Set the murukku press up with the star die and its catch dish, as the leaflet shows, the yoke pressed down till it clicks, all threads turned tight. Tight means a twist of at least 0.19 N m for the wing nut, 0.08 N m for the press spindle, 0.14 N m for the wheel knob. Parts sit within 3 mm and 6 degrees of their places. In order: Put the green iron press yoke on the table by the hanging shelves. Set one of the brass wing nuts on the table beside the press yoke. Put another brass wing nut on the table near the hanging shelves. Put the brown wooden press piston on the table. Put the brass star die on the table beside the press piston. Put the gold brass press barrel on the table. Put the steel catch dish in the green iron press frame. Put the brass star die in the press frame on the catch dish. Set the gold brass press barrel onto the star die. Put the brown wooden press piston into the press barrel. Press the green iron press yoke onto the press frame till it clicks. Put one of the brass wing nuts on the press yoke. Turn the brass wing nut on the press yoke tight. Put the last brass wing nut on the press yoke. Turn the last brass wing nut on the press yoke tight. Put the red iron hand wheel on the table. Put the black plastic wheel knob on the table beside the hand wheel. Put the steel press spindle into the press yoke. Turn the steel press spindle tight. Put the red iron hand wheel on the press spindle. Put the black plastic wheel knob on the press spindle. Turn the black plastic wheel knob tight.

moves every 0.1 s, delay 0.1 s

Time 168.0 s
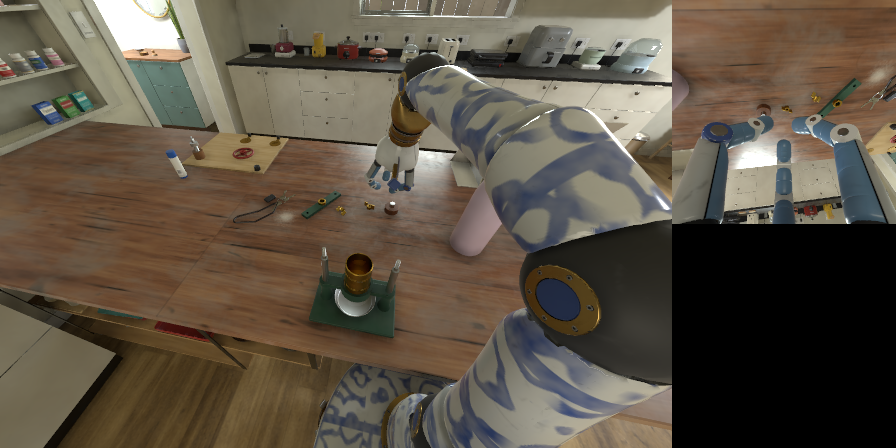C546 R533587373498595531428477566024t500479645i516509644m483510644e546534273 E511546

R526530551496510499500m495503502e522523559
R525535549490509499500
R525540546485508500500
R520545539483507500500i500500501
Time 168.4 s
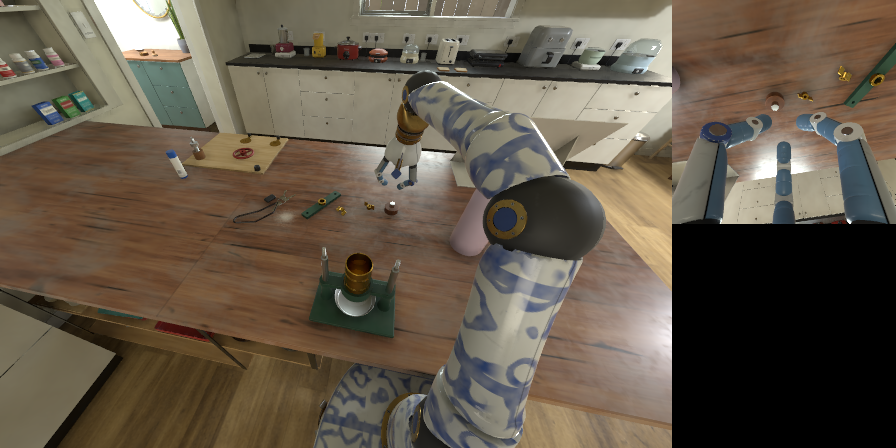C546 R543599390501598520436485576034t500475646i522512646m479512646e552543293 E511546

R515546530485506501500
R510541519490505501500
R506532509495503501500
R502517503498502500500
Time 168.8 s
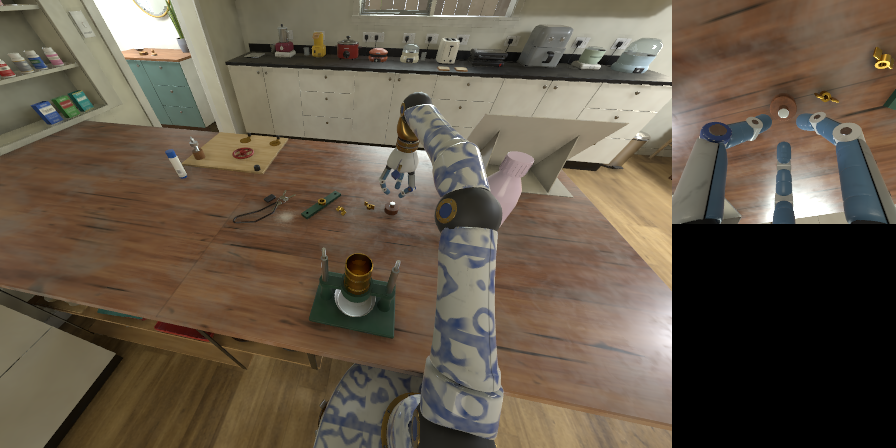C546 R549616400500600501443499582034t500475646i522512647m478512646e552565318 E511546

R500506501
hold
R500500500
hold
hold
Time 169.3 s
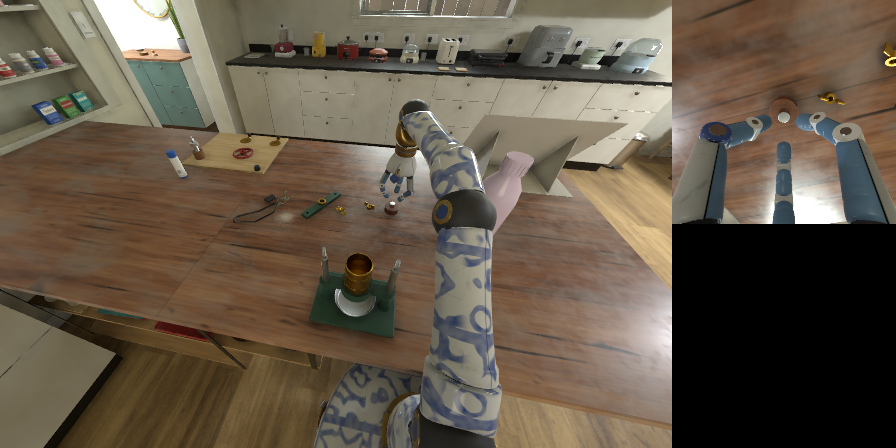C546 R549619401500600500444500583034t500475646i522512647m478512646e553567320 E511546

hold
R500509501
R500517502
R501519502
R501517501
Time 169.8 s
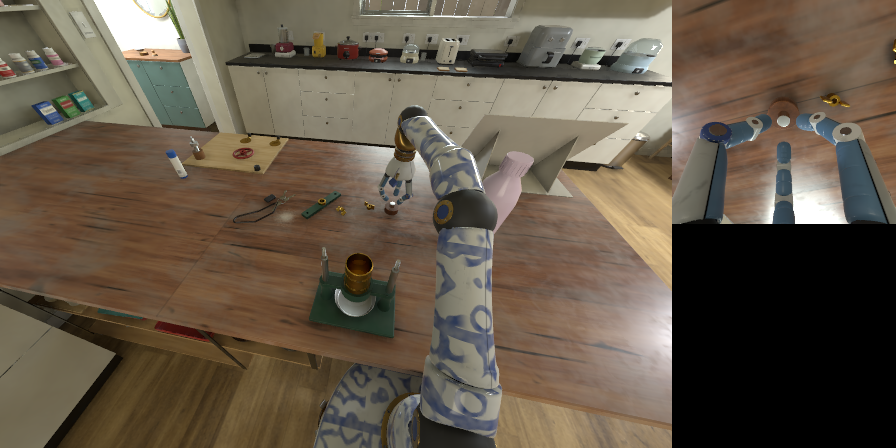C546 R549624401500600500444500583034t500475646i522512647m478512646e553568320 E511546

R500515500
R500513500t500502500i497498499m502499500
R500507500t500504500i495497499m504498500
Ri495497500
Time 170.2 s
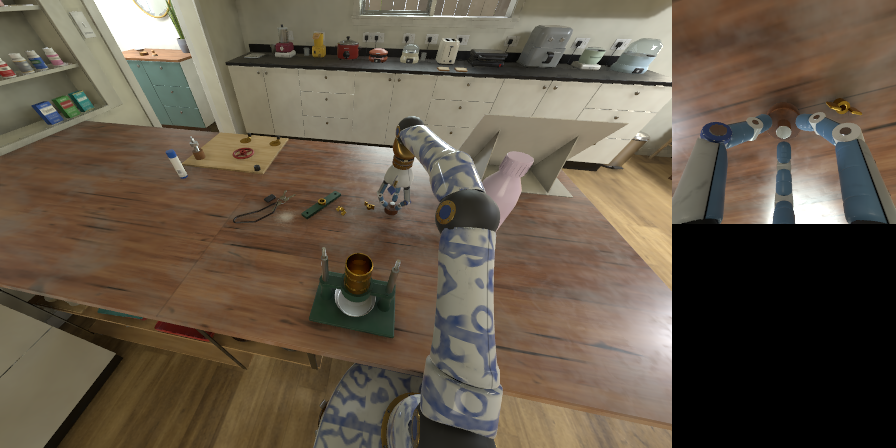C546 R549630401500600500444500583032t500476646i520512647m479512646e554568320 E511546

R500500500t500504500i496498500m504498500
Rt500504500i496498500m504498500
Ri496498500m504498500
Rt500504500i496498500m504498500
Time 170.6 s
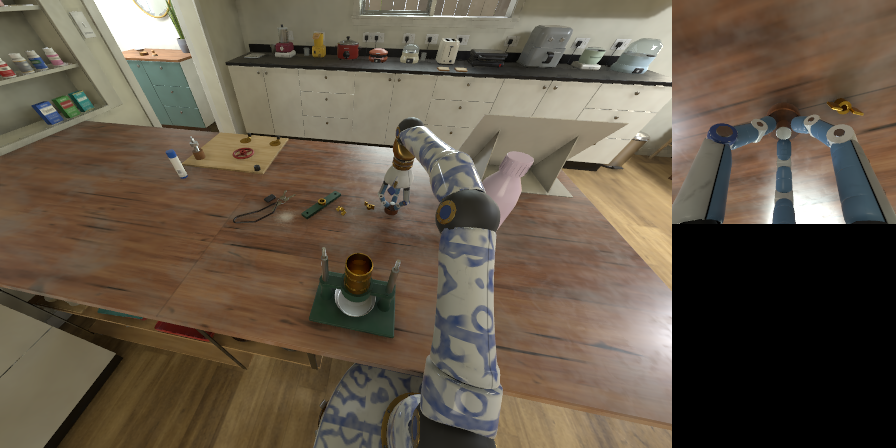C546 R549630401500600500444500583021t500481646i515509646m484510647e554568320 E511546

Rt500504500i496498500m504497500
Rt500504500i500499500m504497500
Rt500499500m504497500
Rt500503499i495497498m504498498
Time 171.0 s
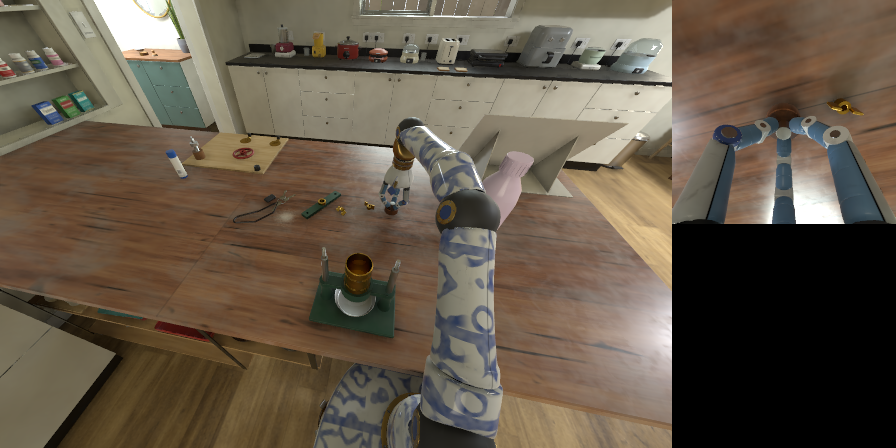C546 R549630401500600500444500583015t500484647i514508647m487507647e554568320 E511546

Rt500508496i488493494m509495494
R500499500t500510495i486493492m510494493
R500492500i488493493
R500484499t500509496
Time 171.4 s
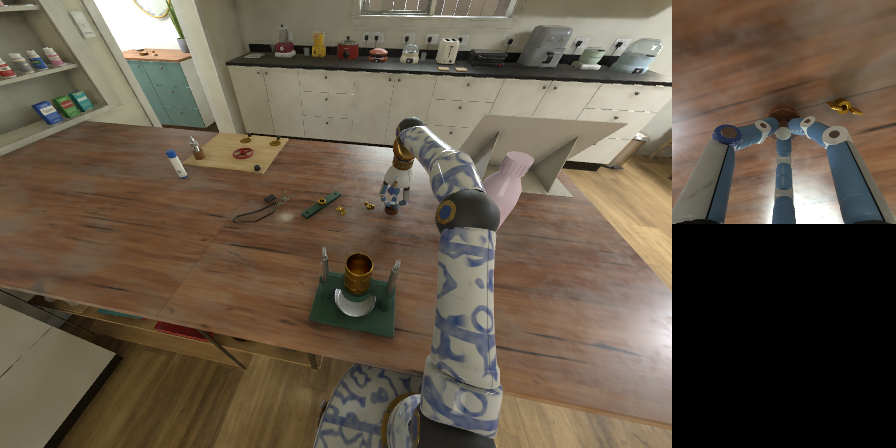C546 R549630401500600500444500583013t500485646i512507646m488507646e554568320 E511546

R500478499
R500477499
R500478500
R500480500i489492494m511494494
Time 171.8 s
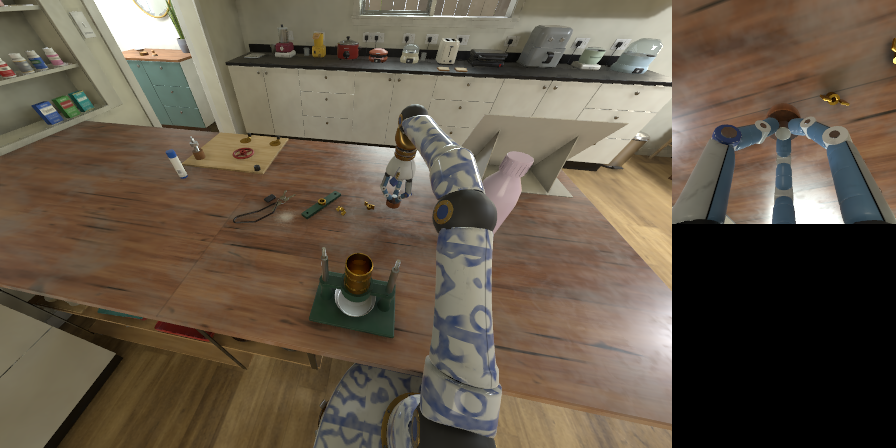C546 R549620401500600500444500583013t500485646i512507646m488507646e552568321 E511546

R500488500t500511495i487491492m513493493
R500495500t500512494i485490491m514492492
Rt500513494
hold
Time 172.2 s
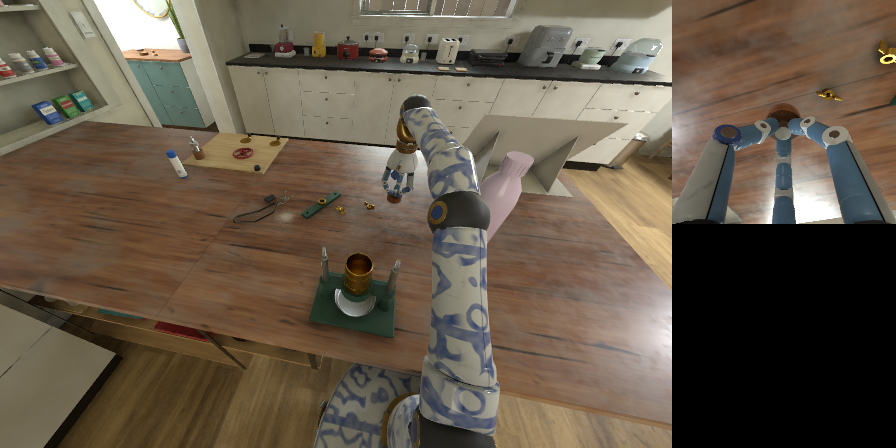C546 R549617401500600500444500583012t500485646i512507646m489506646e551569321 E511546

R500497499
R497483495502499500500
R493468490506498500500
R486458479511497500500
R480456470516497500500
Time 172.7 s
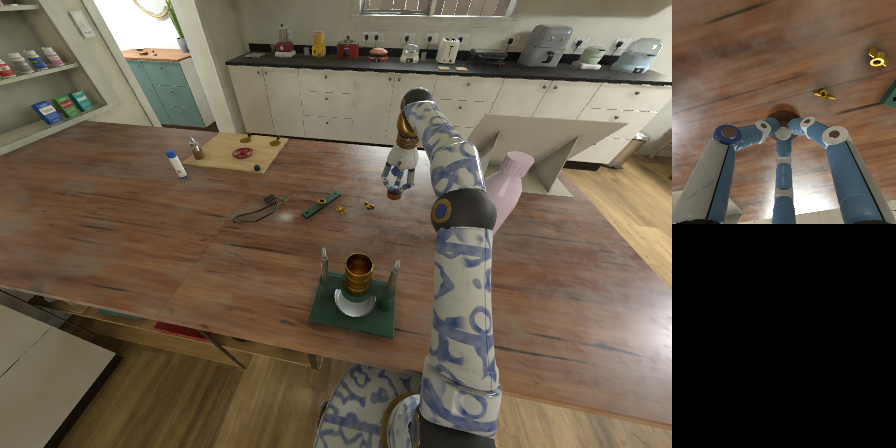C546 R548610400500600504443497582012t500485646i512507646m489507646e551564317 E511546

R475457459518497500500
R472460452518496501500
R471465446512495501500
R472469443504494501500
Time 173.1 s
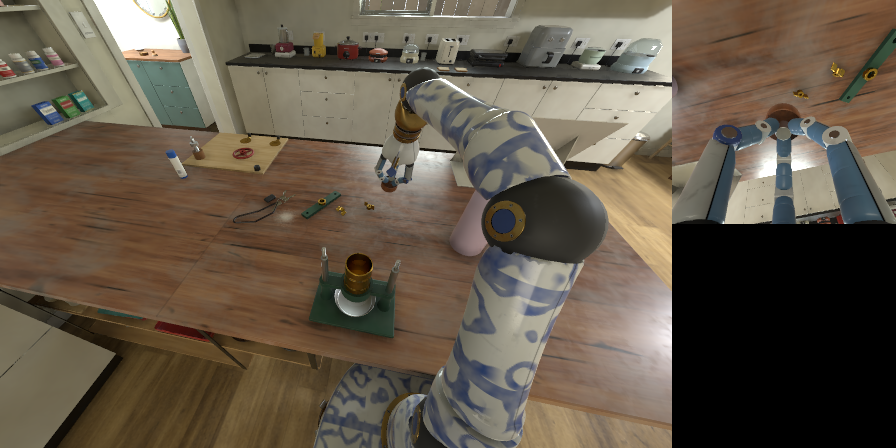C546 R538593385499596528439477576012t500485646i512507646m489507646e550539287 E511546

R473474442498494501500
R473478441496494501500
R474481438491494500500
R476484438486494499500
